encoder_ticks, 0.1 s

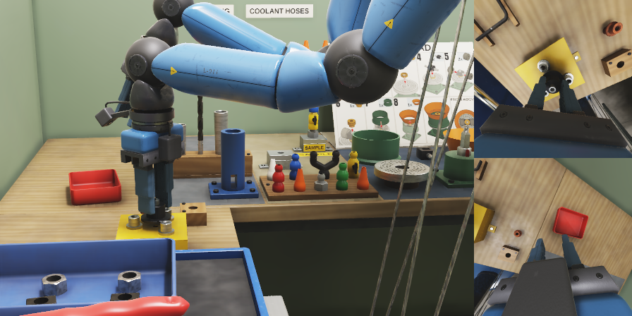R joints 14 6 112 0 -94 -46, 531 -327 185, 39 -10 -91, 47 -84 29, 37. L joints -35 27 67 0 -95 168, 506 -84 93, 0 0 -100, -74 -68 0, 29. Torso joints 817. Base. Camera 576 906 438, -19 -94 -27, -98 20 0
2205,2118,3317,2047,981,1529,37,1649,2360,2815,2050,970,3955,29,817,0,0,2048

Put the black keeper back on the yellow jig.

2205,2118,3317,2047,981,1529,37,1648,2362,2811,2050,973,3956,0,817,0,0,2048
